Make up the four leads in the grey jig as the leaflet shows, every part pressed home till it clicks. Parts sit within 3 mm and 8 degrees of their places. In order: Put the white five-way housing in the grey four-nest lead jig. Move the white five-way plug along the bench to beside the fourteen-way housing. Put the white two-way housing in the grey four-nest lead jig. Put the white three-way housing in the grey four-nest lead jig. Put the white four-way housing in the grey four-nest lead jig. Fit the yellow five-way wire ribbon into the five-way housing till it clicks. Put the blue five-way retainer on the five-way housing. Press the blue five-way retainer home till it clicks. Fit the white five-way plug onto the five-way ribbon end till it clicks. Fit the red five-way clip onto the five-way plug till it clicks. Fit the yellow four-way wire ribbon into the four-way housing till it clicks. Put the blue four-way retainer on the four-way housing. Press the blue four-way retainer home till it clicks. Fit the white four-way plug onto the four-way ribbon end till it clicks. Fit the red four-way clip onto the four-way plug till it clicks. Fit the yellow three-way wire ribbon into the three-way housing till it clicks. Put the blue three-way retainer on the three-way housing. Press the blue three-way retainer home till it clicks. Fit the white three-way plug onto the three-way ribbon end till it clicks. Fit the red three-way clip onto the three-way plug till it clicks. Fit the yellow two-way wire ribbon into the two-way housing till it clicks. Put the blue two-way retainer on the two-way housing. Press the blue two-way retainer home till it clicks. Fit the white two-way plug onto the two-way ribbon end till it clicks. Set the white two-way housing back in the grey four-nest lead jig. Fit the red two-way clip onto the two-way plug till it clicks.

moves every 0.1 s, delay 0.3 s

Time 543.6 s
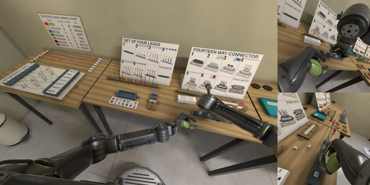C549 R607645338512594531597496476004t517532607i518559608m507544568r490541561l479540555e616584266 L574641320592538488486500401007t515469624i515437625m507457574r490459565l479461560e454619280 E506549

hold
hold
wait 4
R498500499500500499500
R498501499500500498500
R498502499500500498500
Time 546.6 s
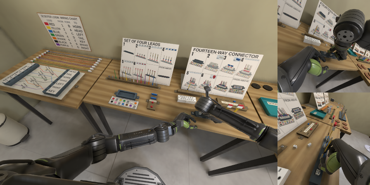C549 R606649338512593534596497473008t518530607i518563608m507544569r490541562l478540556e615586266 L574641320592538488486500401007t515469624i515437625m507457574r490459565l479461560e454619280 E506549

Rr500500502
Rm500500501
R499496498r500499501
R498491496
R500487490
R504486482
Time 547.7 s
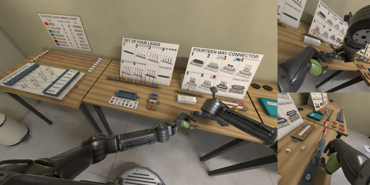C549 R612643328512593534596497473008t518530607i518563608m506543574r490540566l479539559e622581257 L574641320592538488486501401007t515469624i515437625m507457574r490459565l479461560e454619280 E506549

hold
hold
hold
hold
Rt500499501i499502502
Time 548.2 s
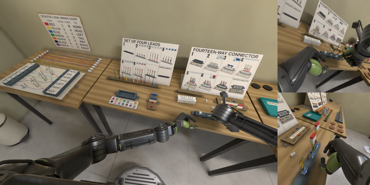C549 R617644324512593534596497474008t518530607i518563608m506543574r490540566l479539559e625578253 L574642320592538488486500401007t515469624i515437625m507457574r490459565l479461560e454619280 E506549

Rt500493509i497510511
Rt501479517i497525517
Rt500466515i498533512
Rt498469507i500526504
Rt498480500
Rt498491499i501507499
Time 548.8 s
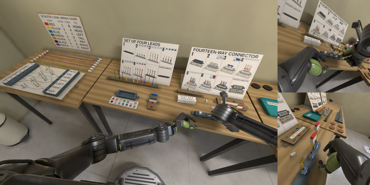C549 R617644324512593534596497474032t518516620i515583624m506543574r490540566l479539559e625578253 L574642320592538488486500401007t515469624i515437625m507457574r490459565l479461560e454619280 E506549

Rt498495499
hold
Rt500499500
R494496501501500500500t500511501i499489501
R484492505502499500500
R473488510505498500500t500514501i500486501
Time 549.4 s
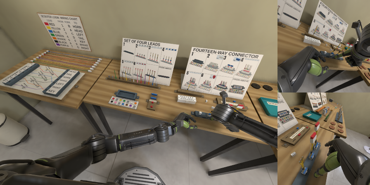C549 R617644324512593534596497474072t515488623i516605624m506543574r490540566l479539559e625578253 L574642320592538488486500401007t515469624i515437625m507457574r490459565l479461560e454619280 E506549

R465485513507498500500i500487500
R466487515507498499500i500487500
R475495516506498499500t500503498i500488500
R486502516505499500500t500509499i500488500
R496506514t500511500i500488500
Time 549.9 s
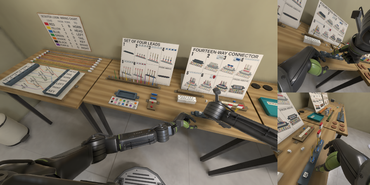C549 R604638330511590543597499476045t515504625i515583625m506543574r490540566l479539559e621582259 L574641320592538488486500401007t515469624i515437625m507457574r490459565l479461560e454619280 E506549

R501506509t500512500i500488500
Rt500511500i500495500
Rt500510500i500495500
Rt500510500
R499499499t500499500
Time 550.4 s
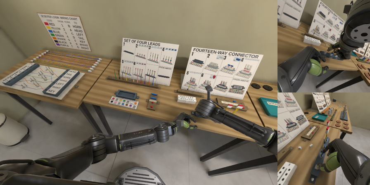C549 R601641337511588547597500477024t515516624i515567626m507543574r490540566l479539559e617585262 L574642320592538488486500401007t515469624i515437625m507457574r490459565l479461560e454619280 E506549

Rt500505499i501492498m500500499r500500499l500500499
Rt500504500i500499500m499500500r500500501l500500501
Rt500504500l500500501
Rr500500501
Rt500502500i500502500
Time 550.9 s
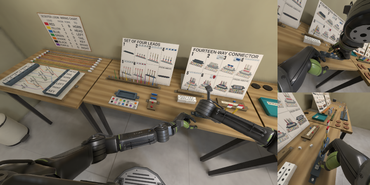C549 R601641337511588547597500477010t515527624i516560625m506543574r490540566l479539559e617585263 L574642320592538488486500401007t515469624i515437625m507457574r490459565l479461560e454619280 E506549

Rl500500499
hold
Rm501500500
hold
R500500500e501497502
R500501501
R500502500
R500502499
R501503499
